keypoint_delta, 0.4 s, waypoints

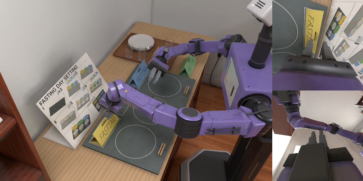R 81 798 910, -28 -4 -96, 84 48 -26, 14. L -146 949 824, -33 93 14, -86 -36 37, 32. Base. Camera 1094, 0 69 72, 100 0 0

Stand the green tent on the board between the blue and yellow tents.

R500500501 L501500501 B500500447
